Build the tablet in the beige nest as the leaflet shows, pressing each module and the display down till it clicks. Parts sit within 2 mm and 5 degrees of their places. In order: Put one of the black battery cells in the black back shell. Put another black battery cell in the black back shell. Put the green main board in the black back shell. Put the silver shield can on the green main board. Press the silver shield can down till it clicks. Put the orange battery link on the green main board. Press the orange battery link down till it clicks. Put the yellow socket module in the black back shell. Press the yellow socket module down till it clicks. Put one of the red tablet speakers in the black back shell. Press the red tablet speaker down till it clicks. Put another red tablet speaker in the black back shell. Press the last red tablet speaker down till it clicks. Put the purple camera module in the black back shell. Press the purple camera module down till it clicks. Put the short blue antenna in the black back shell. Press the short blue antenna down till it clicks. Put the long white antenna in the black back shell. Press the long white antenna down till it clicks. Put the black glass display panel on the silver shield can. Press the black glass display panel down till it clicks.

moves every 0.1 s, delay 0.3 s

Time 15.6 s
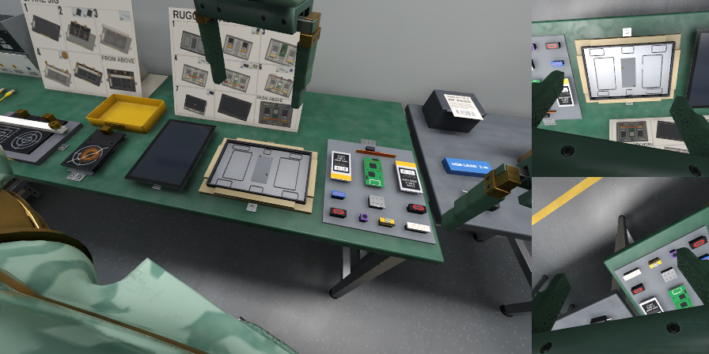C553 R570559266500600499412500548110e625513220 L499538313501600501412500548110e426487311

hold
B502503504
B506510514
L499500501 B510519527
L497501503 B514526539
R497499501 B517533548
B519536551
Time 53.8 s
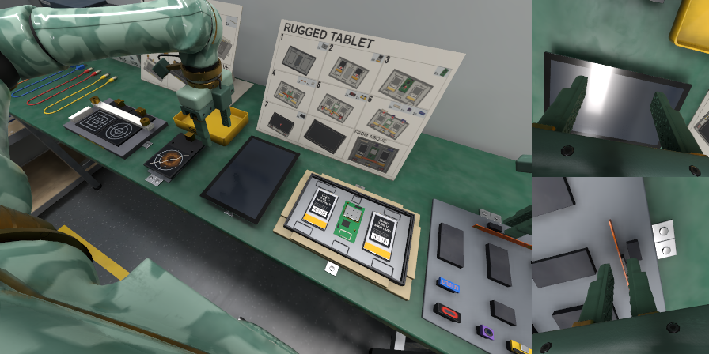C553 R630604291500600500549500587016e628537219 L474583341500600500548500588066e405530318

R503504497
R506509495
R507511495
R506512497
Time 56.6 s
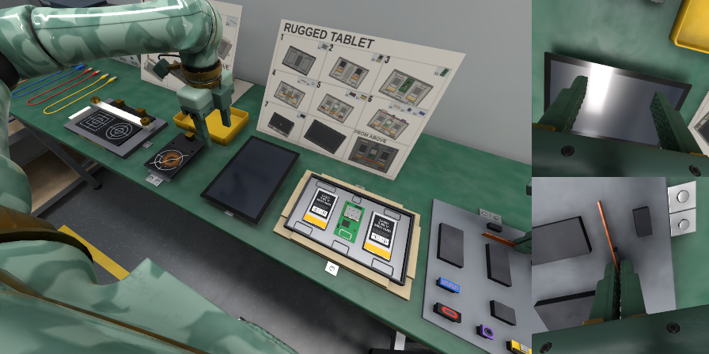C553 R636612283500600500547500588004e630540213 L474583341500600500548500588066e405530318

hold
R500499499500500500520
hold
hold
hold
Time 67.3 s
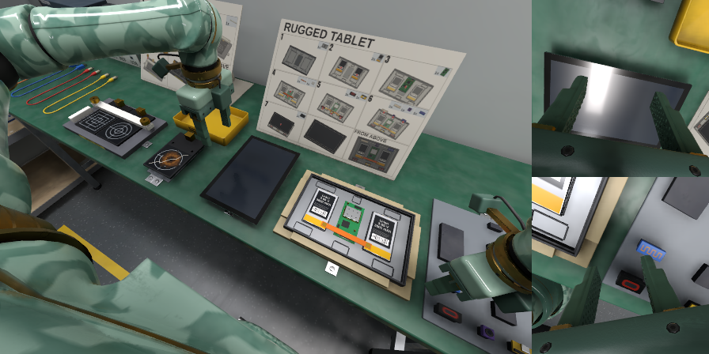C553 R584601259499600500600501506042e631544199 L474582341500600500548500588066e405530318

R528500474500522500500
R517500484499513499500
R508499493499506499500
hold
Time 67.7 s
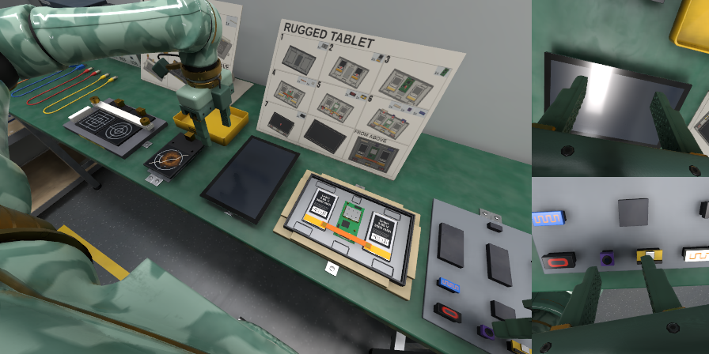C553 R600601244499600501593501463042e630541178 L474582341500600500548500588066e405530318

R500500499
hold
hold
hold
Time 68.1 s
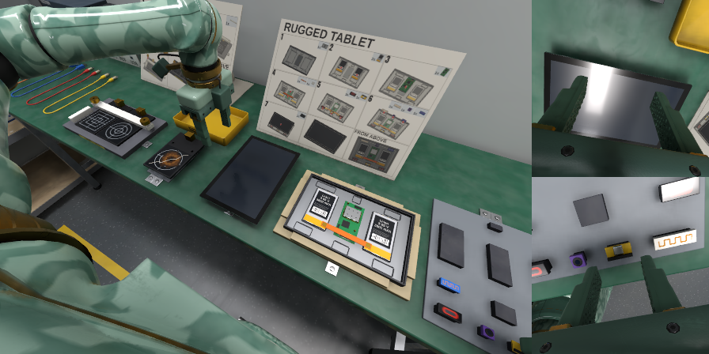C553 R605601240500600500588500452042e629539172 L474582341500600500548500588066e405530318

R500504501
R501509502
R501512503
R501513503
R501512501
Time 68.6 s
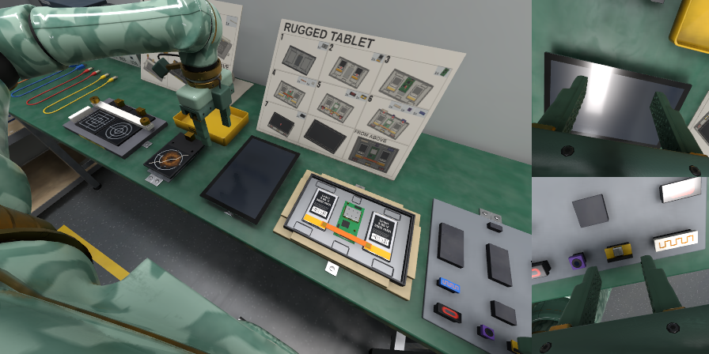C553 R605603240500600500588500452042e629539172 L474582341500600500548500588066e405530318

R500509500
R500506500
R500503500
R500501500
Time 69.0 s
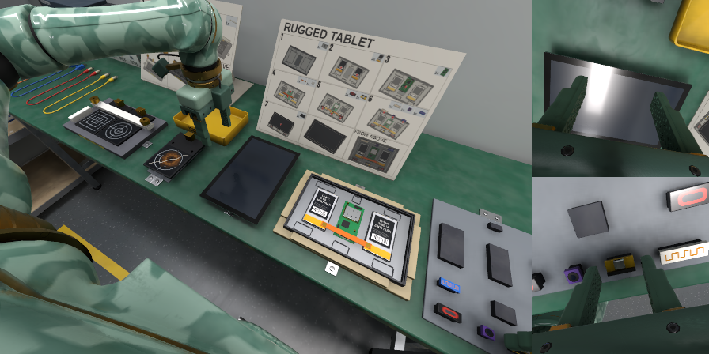C553 R605609241500600500588500452042e629541174 L474582341500600500548500588066e405530318

hold
hold
R500499500500500500460
R500499500500500500460
R500500500500500500460
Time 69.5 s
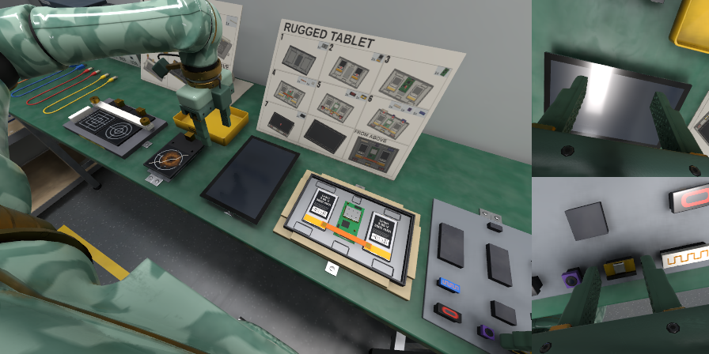C553 R606610241500600500588500452042e629541174 L474582341500600500548500588066e405530318

hold
R500499499
R500495499
R499491500
R498488500500499500500
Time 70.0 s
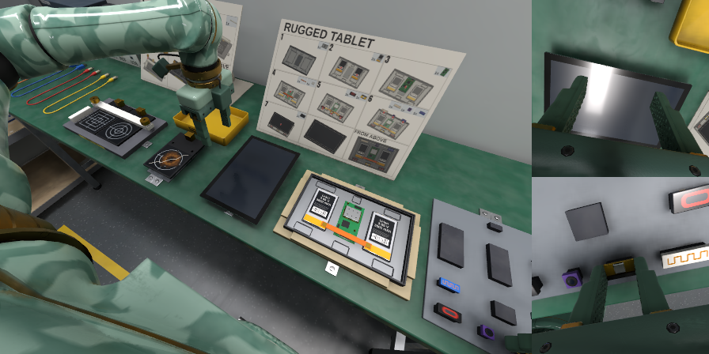C553 R606610241500600500588500452029e629542174 L474582341500600500548500588066e405530318

R497487501500496500500
R491489505500488500500
R485492510500479500500
R478495515500470500500
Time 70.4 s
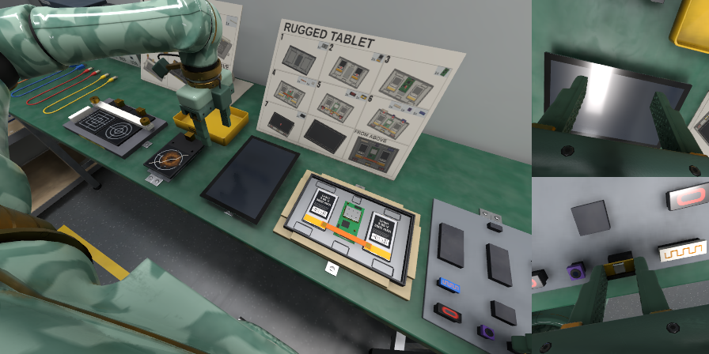C553 R605606241500600500589500454029e629541173 L474582341500600500548500588066e405530318

R473498518500463500500
R470500519500459500500
R470500519500458500500e502503540
R470499519500458500500
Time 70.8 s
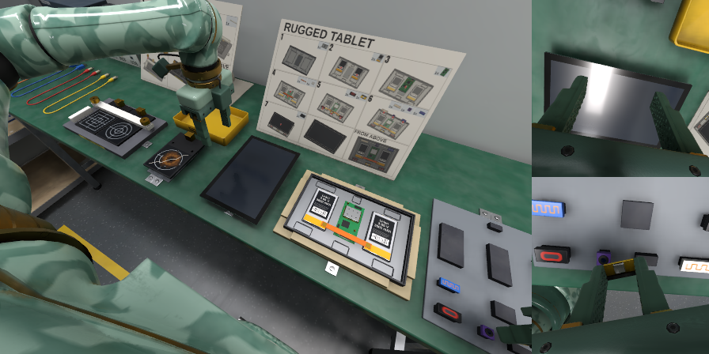C553 R596603247500600500600500497029e631543184 L474582341500600500548500588066e405530318

R470499519500459500500
R470500519500459500500
R470500520500458500500
R470500520500458500500
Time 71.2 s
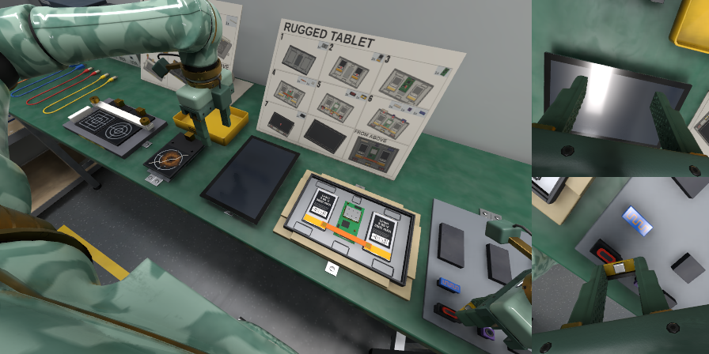C553 R584602255501600500586500551029e632544198 L474582341500600500548500588066e405530318

R470499519500459500500
R470499519500458501500
R470499519500458501500
R470500519501458500500
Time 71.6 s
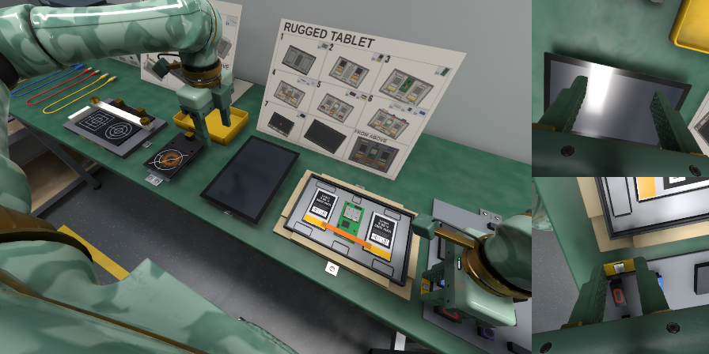C553 R571603263501600500538500592029e628543217 L474582341500600500548500588066e405530318

R470500520501458500500
R470500520500458500500
R470501519500459500500
R472501518501462500500
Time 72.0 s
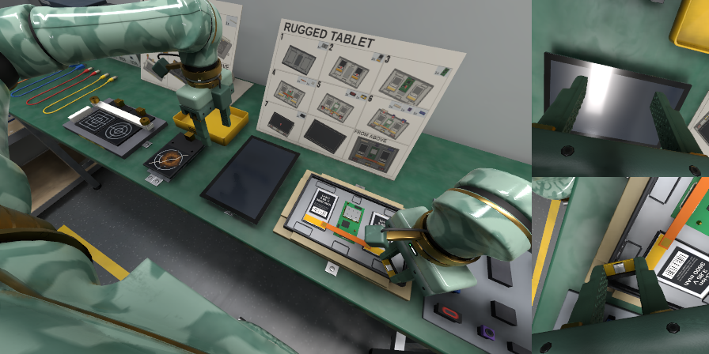C553 R558603272500600500474500597029e621540234 L474582341500600500548500588066e405530318

R476502515501465501500
R482501511500474501500
R489500507500485500500
R495500503500493500500
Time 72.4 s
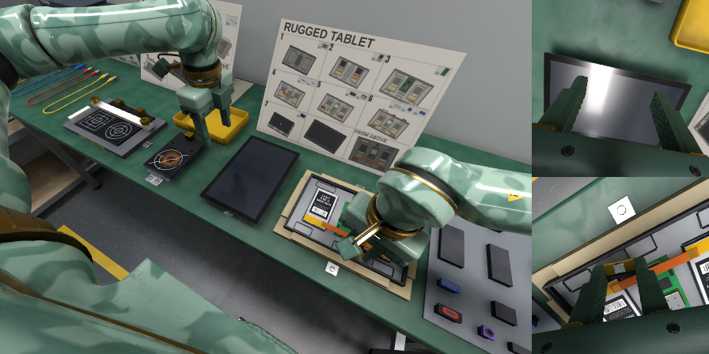C553 R546604281500600500424500565029e611536248 L474582341500600500548500588066e405530318

hold
hold
hold
hold
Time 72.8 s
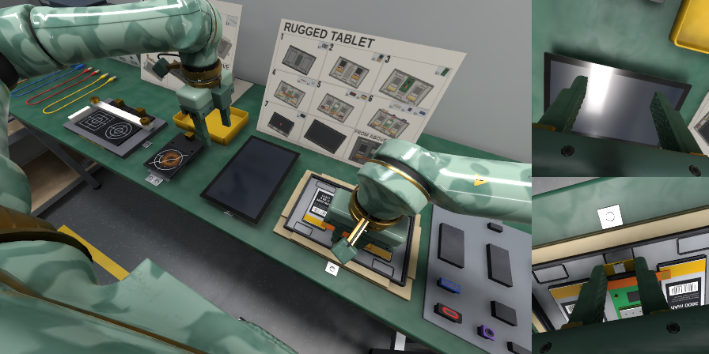C553 R542604283500600500412500548029e606534253 L474582341500600500548500588066e405530318

R500503499501500499500
R500508498
R500510499
R500510499
R500507499
